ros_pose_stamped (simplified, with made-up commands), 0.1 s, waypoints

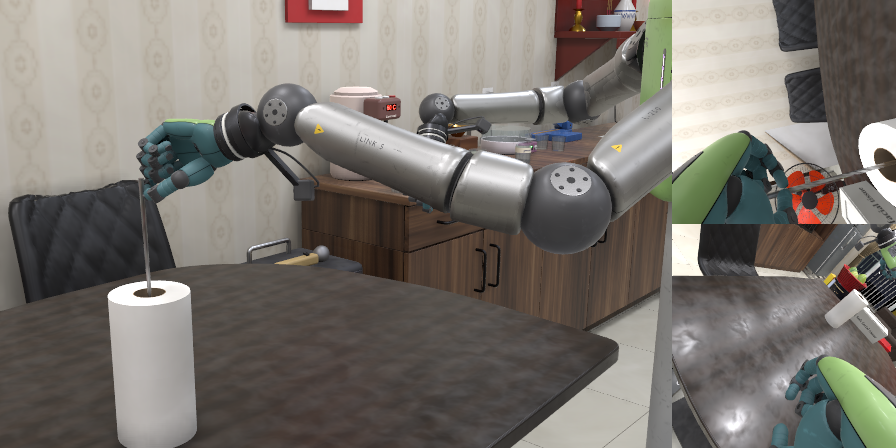R 451 -318 167, 0 1 -100, 18 98 1, 16, tips 17 25 106, 17 69 107, 6 43 74, -10 40 66, -21 39 59. L 794 336 323, 75 42 -52, -53 84 -9, 0, tips 17 -36 107, 19 -53 108, 6 -44 70, -10 -41 62, -21 -40 56. Camera 403 1283 522, 14 -96 -23, -99 -15 0
right_pose: {position: {x: 0.4505, y: -0.3183, z: 0.1666}, orientation: {x: -0.092, y: -0.996, z: -0.004, w: 0.000}}
right_gripper: {position: 0.0157}
right_thumb: {thumb_x: 0.0167, thumb_y: 0.0252, thumb_z: 0.1060}
right_index: {index_x: 0.0171, index_y: 0.0686, index_z: 0.1075}
right_middle: {middle_x: 0.0062, middle_y: 0.0432, middle_z: 0.0743}
right_ring: {ring_x: -0.0097, ring_y: 0.0398, ring_z: 0.0659}
right_little: {little_x: -0.0215, little_y: 0.0391, little_z: 0.0594}
left_pose: {position: {x: 0.7938, y: 0.3365, z: 0.3225}, orientation: {x: -0.261, y: 0.831, z: 0.100, w: 0.481}}
left_gripper: {position: 0.0000}
left_thumb: {thumb_x: 0.0171, thumb_y: -0.0360, thumb_z: 0.1067}
left_index: {index_x: 0.0189, index_y: -0.0529, index_z: 0.1081}
left_middle: {middle_x: 0.0062, middle_y: -0.0436, middle_z: 0.0697}
left_ring: {ring_x: -0.0100, ring_y: -0.0410, ring_z: 0.0618}
left_little: {little_x: -0.0215, little_y: -0.0397, little_z: 0.0558}

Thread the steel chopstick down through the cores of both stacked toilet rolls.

right_pose: {position: {x: 0.4507, y: -0.3176, z: 0.1664}, orientation: {x: -0.092, y: -0.996, z: -0.004, w: 0.000}}
right_gripper: {position: 0.0159}
right_thumb: {thumb_x: 0.0172, thumb_y: 0.0248, thumb_z: 0.1066}
right_index: {index_x: 0.0168, index_y: 0.0685, index_z: 0.1074}
right_middle: {middle_x: 0.0062, middle_y: 0.0433, middle_z: 0.0745}
right_ring: {ring_x: -0.0097, ring_y: 0.0396, ring_z: 0.0653}
right_little: {little_x: -0.0208, little_y: 0.0392, little_z: 0.0591}
left_pose: {position: {x: 0.7937, y: 0.3358, z: 0.2382}, orientation: {x: -0.264, y: 0.836, z: 0.097, w: 0.471}}
left_thumb: {thumb_x: 0.0173, thumb_y: -0.0379, thumb_z: 0.1059}
left_index: {index_x: 0.0188, index_y: -0.0511, index_z: 0.1071}
left_middle: {middle_x: 0.0062, middle_y: -0.0436, middle_z: 0.0696}
left_ring: {ring_x: -0.0102, ring_y: -0.0412, ring_z: 0.0624}
left_little: {little_x: -0.0214, little_y: -0.0398, little_z: 0.0572}
